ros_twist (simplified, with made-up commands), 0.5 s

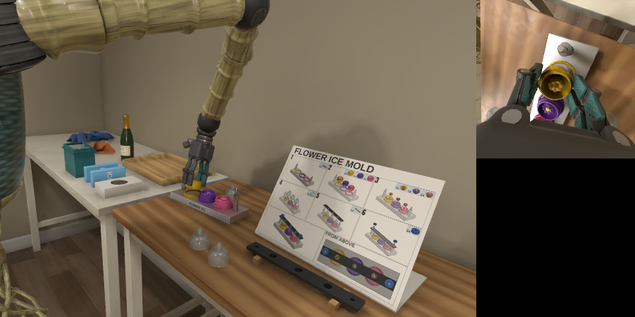R 719 -130 80, -27 7 -96, 94 -21 -28, 56. Base. Camera -172 -769 451, 86 44 -25, 47 -88 6

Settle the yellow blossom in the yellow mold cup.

twist: {linear: {x: -0.008, y: 0.003, z: 0.001}, angular: {x: -0.12, y: -0.53, z: 0.02}}
gripper: {position: 0.048}
cmd_vel: {linear: {x: 0.000, y: 0.000}, angular: {z: 0.000}}
